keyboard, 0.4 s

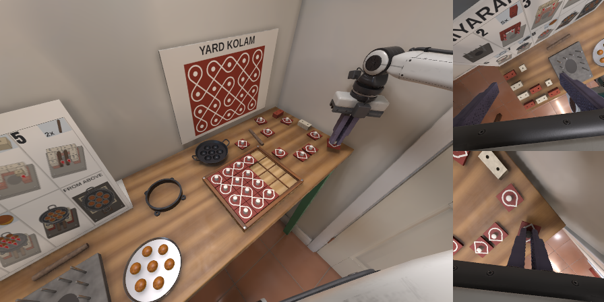R 386 403 457, 0 100 0, 97 0 -23, 10. L -470 212 -2, 0 100 0, 96 0 28, 128. Base. Head -16 45. Camera 450, 0 71 71, 100 0 0

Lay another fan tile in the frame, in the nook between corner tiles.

R> a73 r22 s26 q16 x10
